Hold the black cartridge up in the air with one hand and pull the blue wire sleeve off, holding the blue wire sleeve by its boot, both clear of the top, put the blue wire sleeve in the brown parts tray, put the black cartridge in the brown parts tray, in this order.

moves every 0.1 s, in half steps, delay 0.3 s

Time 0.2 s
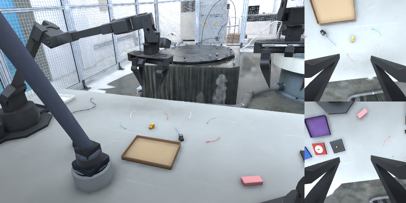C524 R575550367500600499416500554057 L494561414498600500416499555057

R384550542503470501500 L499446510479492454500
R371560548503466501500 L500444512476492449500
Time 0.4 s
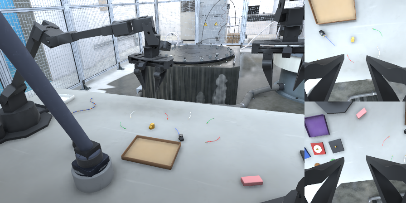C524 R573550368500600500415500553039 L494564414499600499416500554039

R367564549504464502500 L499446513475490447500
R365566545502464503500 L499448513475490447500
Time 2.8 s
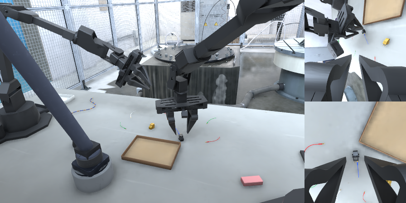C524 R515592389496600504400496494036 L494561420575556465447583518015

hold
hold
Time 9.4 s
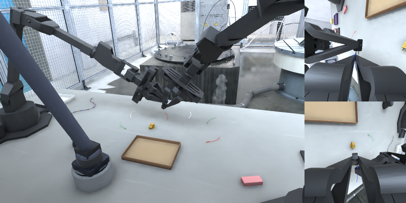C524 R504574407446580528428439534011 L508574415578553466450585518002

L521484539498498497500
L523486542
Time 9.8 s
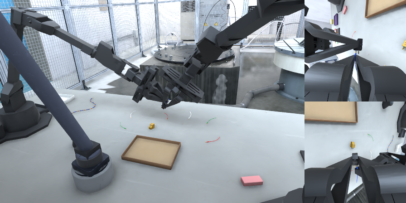C524 R505574408446579528428439534011 L508574416577553465450585518002

hold
hold
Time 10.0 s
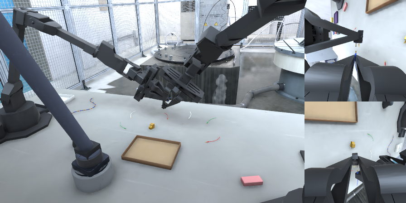C524 R505574408446579528428439534011 L510574419578553466450585517002

hold
hold
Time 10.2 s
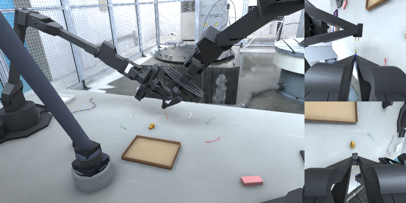C524 R505574408446579528428439534011 L510575421578553466450585517002

R507490493503500498500 L503486493503506498500
R522490476502500492500 L496486483507512500500
R550492446500500481500 L487488465516522502500
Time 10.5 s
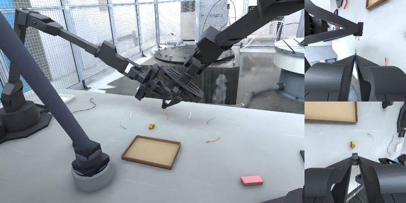C524 R505574408446579528428439534011 L510574421578553466450585517002

R573482421500500474500 L478486448522532505500
R589474406499500469500 L472482435528538506500
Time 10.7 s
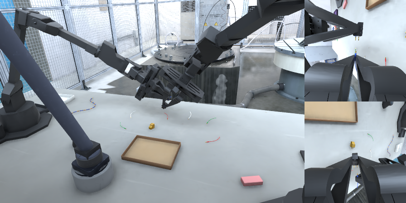C524 R505574408446580528428439534011 L510575421577553466450585517002

R596476399500500467500 L470476432529542505500
R600478397499500465500 L468468430531542504500
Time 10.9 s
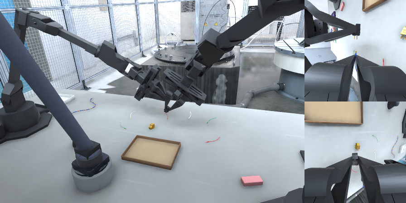C524 R507577404450583526425444535011 L509576420575556464448583522002

R597480400500500467500 L468462433530544502500
R581482419500500474500 L469458434532544501500
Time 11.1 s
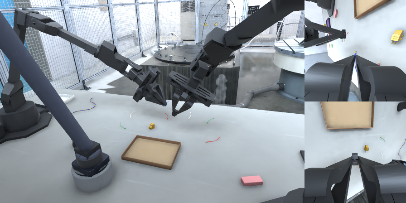C524 R514577397457587524421451536011 L506578415569562461447579532002

R560482442501500480500 L470454436531544499500
R536484464 L472454435531542499500
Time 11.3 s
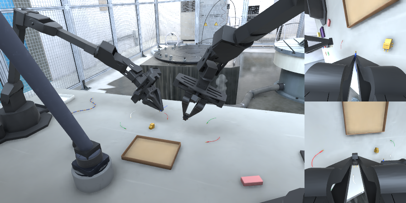C524 R521577389466591522416460537011 L503581410561568459448573544002

L472452435529542500500
L472454435529542500500
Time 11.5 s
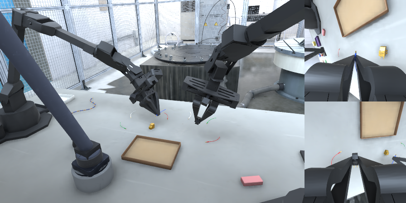C524 R528577382474594521413468538011 L500582405553573458451567555002

L470456436527542501500
L470464436527542501500
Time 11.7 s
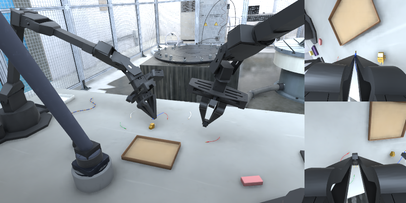C524 R532577378478595520412472538011 L497583400546578458456561566002

L468474437528542503500
L472492442529542505500
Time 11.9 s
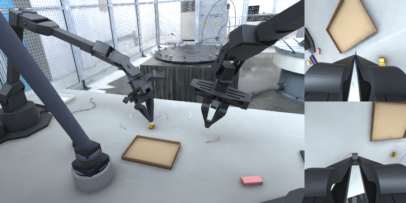C524 R533577378479596520411473537011 L494582395539583460462554575002

L476514449529542507500
L482534462529540507500
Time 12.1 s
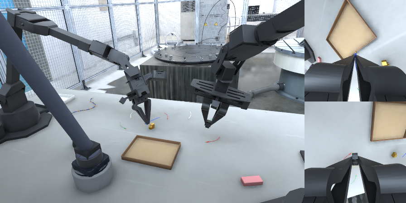C524 R533577378479596520411473537011 L491582390532587462470547583002

L488542474527538509500
L497536485522532505500
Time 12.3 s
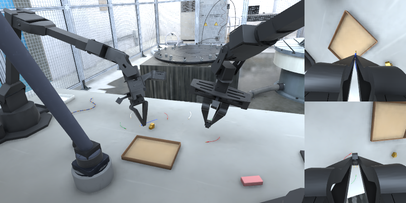C524 R533577378479596520411473537011 L488581386527590466479540589002

L502524492517524503500
L507508496
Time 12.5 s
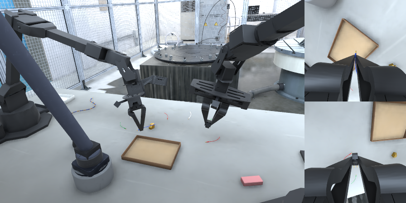C524 R533577378479596520411473537011 L486584383520593471488532594002

hold
hold
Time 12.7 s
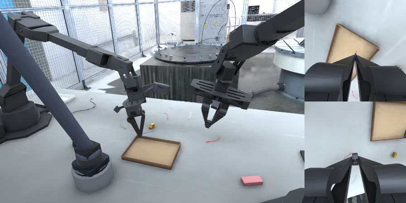C524 R533577377479596520411473537011 L485588381515596476496525597002

L507488496
hold
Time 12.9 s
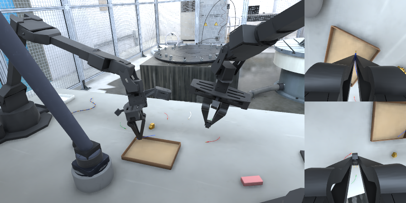C524 R533577377479596520411473537011 L485591381512597478500522598002

hold
hold
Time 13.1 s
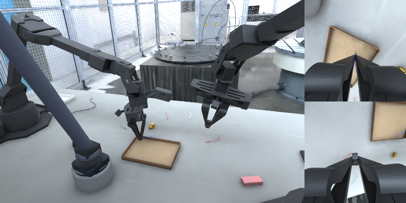C524 R533577377479596520411473537011 L485591382512597479501521598002

L507498496499502498500
L507508496500502500500
L507514496501502502500
L507512496
L507504496500502500500
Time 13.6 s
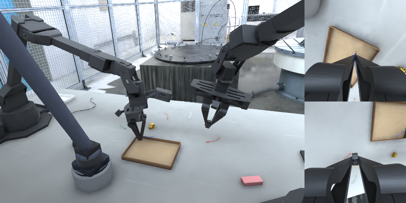C524 R533577377479596520411473537011 L485592382511597479501521598002

hold
L508488497496500498500
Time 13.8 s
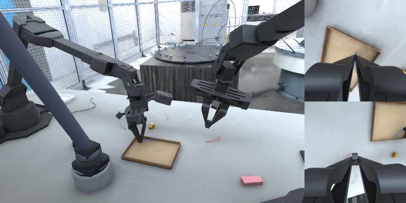C524 R533577377479596520411473537011 L485594382510597480501520598002

L507482500495500496513
hold
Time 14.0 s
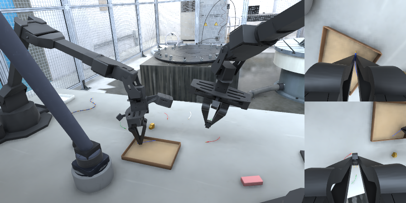C524 R533577377479596520411473537011 L484595382509598480501520598002

L508482502496498498500
hold
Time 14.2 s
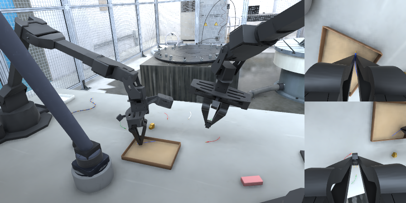C524 R533577377479596520411473537011 L484596381509598480501520598002

hold
hold
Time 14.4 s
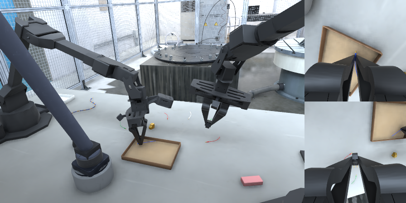C524 R533577377479596520411473537011 L485596382509597479501521598002

hold
hold
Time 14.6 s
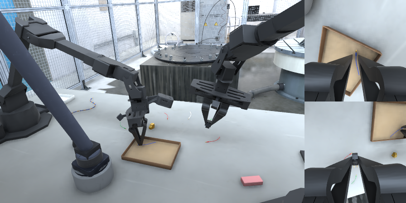C524 R533577377479596520411473537011 L484596382508597479501521598014

hold
hold
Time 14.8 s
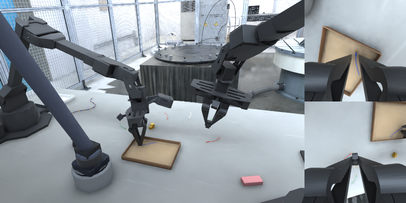C524 R533577377479596520411473537011 L484596382508597478501522598015

R494484502 L513458498497498492500
R483486499504502499500 L518434498497498488500
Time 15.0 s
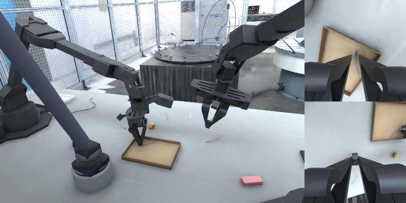C524 R533577377479596520411473537011 L484596382508597478501522598015

R462490496501500497500 L520408501
R437494496498500494500 L518386512
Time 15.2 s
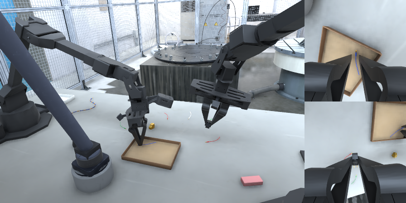C524 R533577377479596520411473538011 L484596382508597478501522598015

R410498497495498489500 L510368537
R387506495490496485500 L495366565
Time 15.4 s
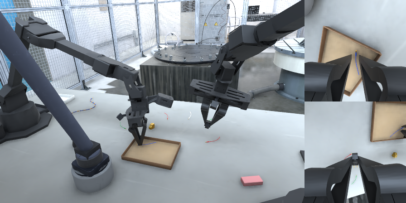C524 R532577377480596519412473539011 L484595382508597479500521598015

R371510493489496483500 L482376593
R366516492489494483500 L468394612
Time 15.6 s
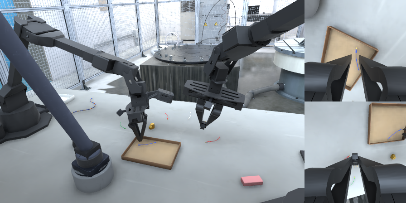C524 R527577376481596519412475540011 L485590383508597479500521598015

R377534492489494483500 L459410620
R397554493489496483500 L454418623
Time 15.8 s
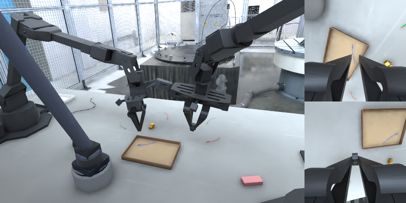C524 R519578375485598515411480541011 L484583388509597478501522598015

R433558496491496487500 L455420621
R461550499493498490500 L455424613
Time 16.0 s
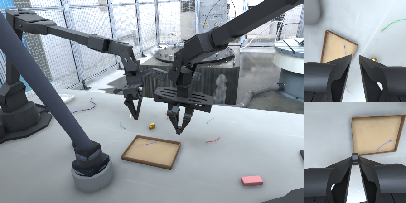C524 R509580374490599512410486541011 L481578396510597478501522598015

R481530503 L464432591
L472442566
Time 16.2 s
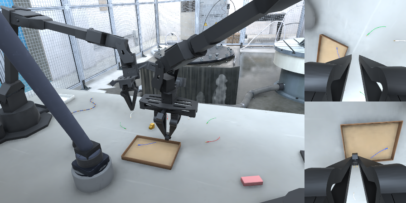C524 R502585373495600508409492540011 L478575406510597478501522598015

L483454540
R491494508
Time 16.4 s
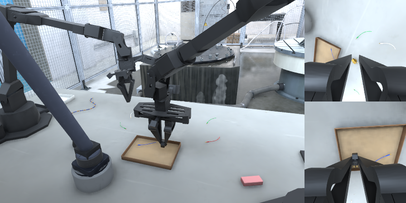C524 R500589372498600505408496540011 L474571415510597478501522597015

L495466508499500491500
hold
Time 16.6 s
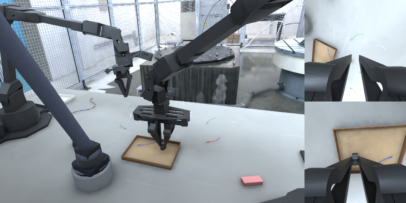C524 R499591372499600504408497540011 L472569420510597478501522597015

hold
hold
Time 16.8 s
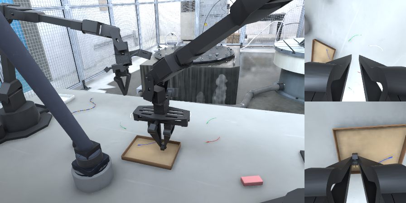C524 R499591372499600504408497540011 L472569421510597477500523597015

R491500508501500502500
R490508507500500500500
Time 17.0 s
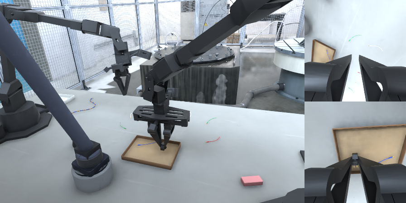C524 R499591372499600505408497540011 L471569421510597477501523597015

R490514507499500498500
R490514507499500498500
R489508509
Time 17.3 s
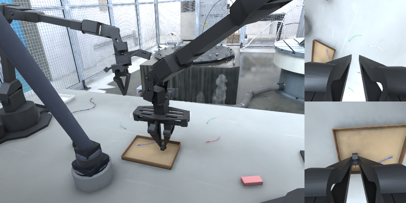C524 R499591372499600504408498540011 L471569421510597477501523597015

R491502508501498502521
hold
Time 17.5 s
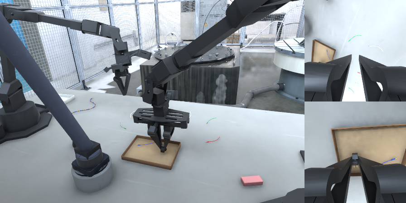C524 R499593372500600503408499540011 L471569421510597477501523597015

hold
hold
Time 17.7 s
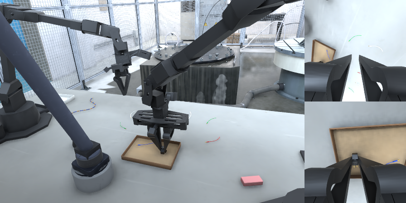C524 R499594372501600502408500540011 L471569421510597477501523597015

hold
hold
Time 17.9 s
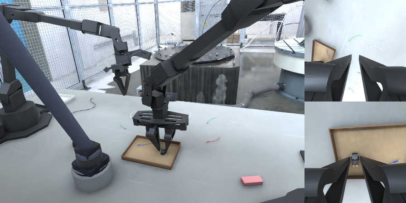C524 R499595372501600502408500540024 L471569421510597477501523597015

hold
hold
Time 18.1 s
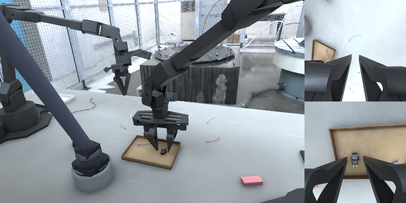C524 R499595372501600502408500540032 L471569421510597477501523597015

R489474509503500505500
R489456509506500506500
R492432510
R496408512507500507500
R509378511
R526360507
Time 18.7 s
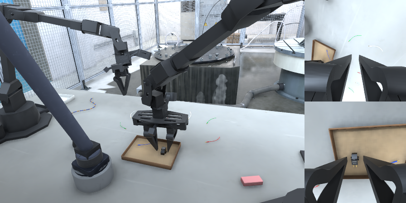C524 R499594372501600501408501540032 L471569421510597477501523597015

R546358501
R558368498
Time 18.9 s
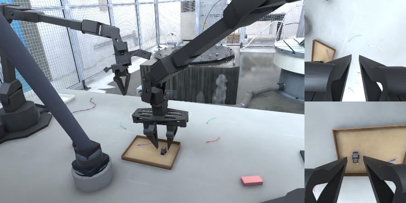C524 R499591372502600501408501540032 L471569421510597477501523597015

R554392495
R544416498
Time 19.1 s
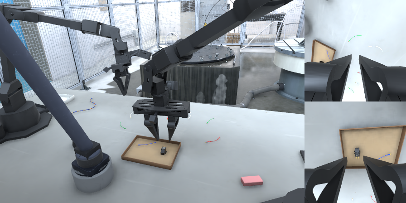C524 R501583372501600501408501539032 L471569421510597477501523597015

R527442497
hold
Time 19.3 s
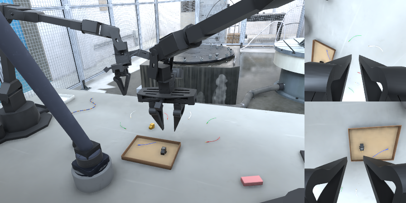C524 R505575372501600501408500539032 L471569421510597477501523597015

hold
hold
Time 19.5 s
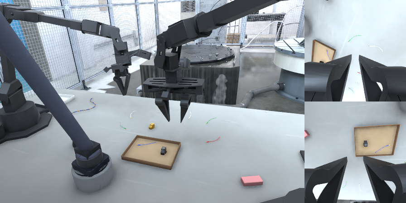C524 R509569371500600502408499539032 L471569421510597477501523597015

hold
hold
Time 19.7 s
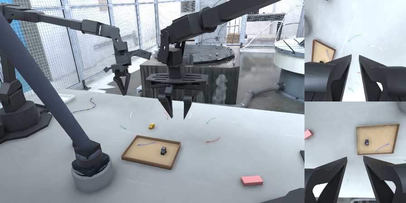C524 R511567371500600502408499540032 L471569421510597477501523597015

hold
hold
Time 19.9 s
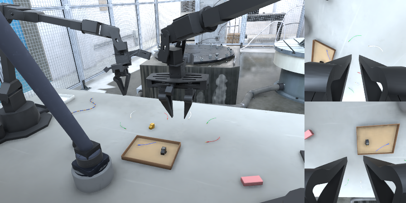C524 R511567371500600502408499540032 L471569421510597477501523597015

hold
hold
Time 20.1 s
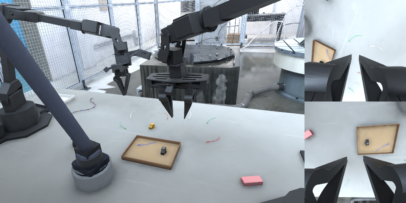C524 R511567371500600502408499540032 L471569421510597477501523597015

hold
hold
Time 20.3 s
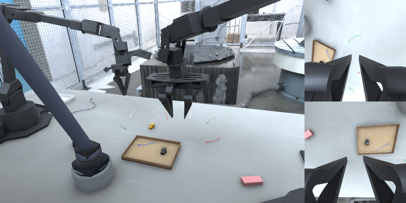C524 R511567371500600502408499540032 L471569421510597477501523597015

hold
